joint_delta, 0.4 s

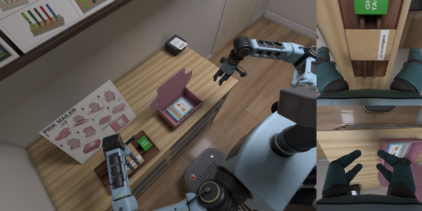R joints 43 76 -38 128 89 -91 -43, 390 -264 1001, 8 17 -98, -1 99 17, 34, tips 19 -25 130, 19 25 131, -19 26 131, -19 -25 131. L joints 45 66 -50 98 73 -90 24, 464 371 896, 0 0 -100, -100 4 0, 112, tips 18 89 117, 19 -89 117, -19 -88 118, -19 89 117. Torso joints 718. Base. Camera 177 306 1774, 38 -25 -89, -67 -74 -8

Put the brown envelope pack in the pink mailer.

R500500500500500500500501t500500500i500501500m500500500r500501500 L453486480463471568488500i500500500m500499499r500500500 B500500500
